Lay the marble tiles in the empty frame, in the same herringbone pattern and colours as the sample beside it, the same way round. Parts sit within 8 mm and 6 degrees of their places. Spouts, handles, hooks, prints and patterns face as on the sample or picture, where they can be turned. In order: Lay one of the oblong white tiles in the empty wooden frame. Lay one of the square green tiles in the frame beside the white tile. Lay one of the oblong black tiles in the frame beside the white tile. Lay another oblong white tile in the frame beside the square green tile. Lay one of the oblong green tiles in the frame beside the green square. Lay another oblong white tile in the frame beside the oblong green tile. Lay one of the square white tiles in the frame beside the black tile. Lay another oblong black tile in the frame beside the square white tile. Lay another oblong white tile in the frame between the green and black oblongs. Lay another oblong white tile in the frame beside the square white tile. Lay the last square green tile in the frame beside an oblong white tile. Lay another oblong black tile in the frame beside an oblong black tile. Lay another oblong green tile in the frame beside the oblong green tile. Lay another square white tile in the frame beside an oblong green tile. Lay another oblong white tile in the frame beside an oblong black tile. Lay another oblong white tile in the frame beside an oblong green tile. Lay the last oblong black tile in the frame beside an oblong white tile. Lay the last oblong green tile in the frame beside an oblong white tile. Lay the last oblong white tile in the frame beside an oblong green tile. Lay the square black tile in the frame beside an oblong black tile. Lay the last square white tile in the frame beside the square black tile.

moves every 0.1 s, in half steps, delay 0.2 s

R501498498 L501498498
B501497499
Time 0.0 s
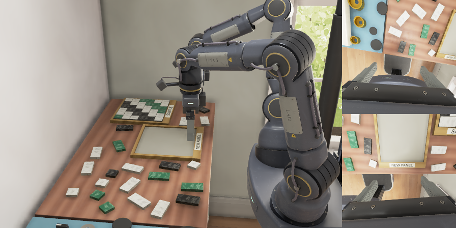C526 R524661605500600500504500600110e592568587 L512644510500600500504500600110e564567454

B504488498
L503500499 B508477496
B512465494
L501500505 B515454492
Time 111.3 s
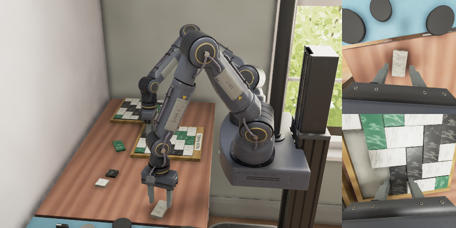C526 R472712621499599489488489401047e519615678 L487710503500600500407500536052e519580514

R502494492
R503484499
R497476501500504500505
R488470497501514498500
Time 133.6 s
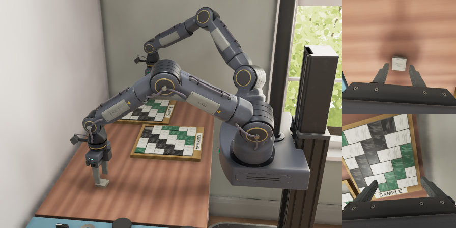C526 R473692704500600500529500596110e539596682 L431710540500600500528500596051e494606525

L504520498
L504516498
L501510498500500500479
hold
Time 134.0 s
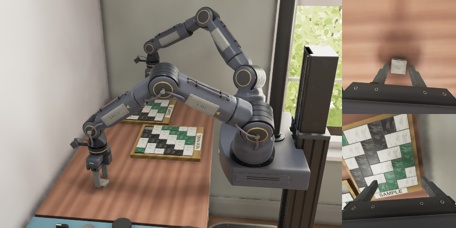C526 R473692704500600500529500596110e539596682 L431714540500600501528499596051e493609524

hold
hold
hold
hold
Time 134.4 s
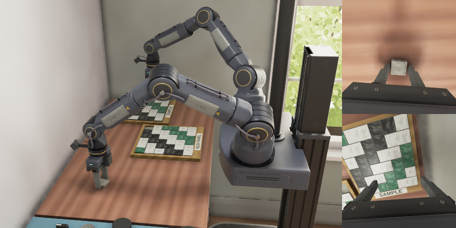C526 R473692704500600500529500596110e539596682 L431715540500600501528499596039e493609525

L503496499
L503480499
L502464501500502500500
L506452513500506500500
L515452530500512500500
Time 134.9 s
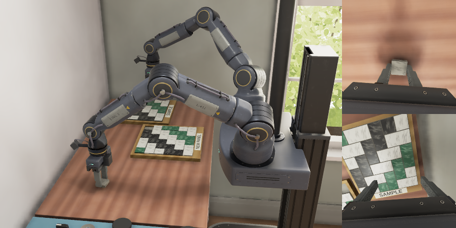C526 R473692704500600500529500596110e539596682 L431714540500600501528499596038e493608525

L524458558498524499500
L531474581499534497500e507488527
L538486604500540496500
L544492617500546496500
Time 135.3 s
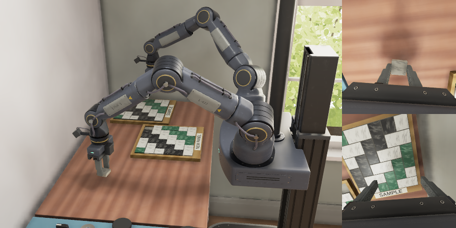C526 R473692704500600500529500596110e539596682 L435704548501600500539500592038e497602528

L547496621500548496500
L548498624502550497500
L548500624503550495500
L547498621503548495500
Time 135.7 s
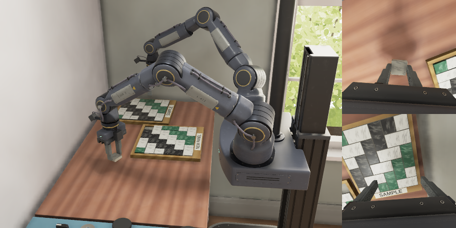C526 R473692705500600500529500596110e539596682 L443703572504600500566498575038e497602539

L548498624503548495500
L548498624505550496500
L546498623505550496500
L546498623505550496500
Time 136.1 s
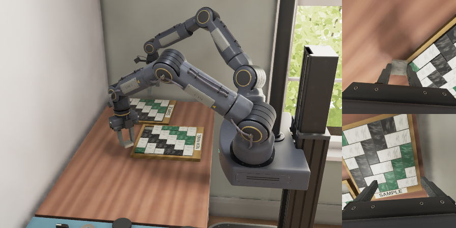C526 R473692705500600500529500596110e539596682 L451703594507600499586495552038e498605548

L545502620504548498500
L547506621505548496500
L541510608505542496500
L535512593504536498500
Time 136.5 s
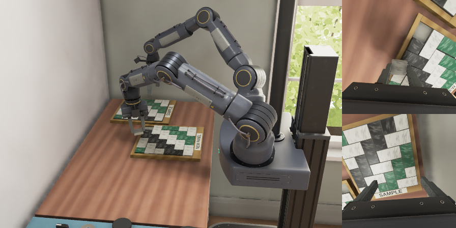C526 R473692705500600500529500596110e539596682 L462703623510600499599491514038e500615568

L527512567504528498500
L520510544503520499500
L509506520
hold
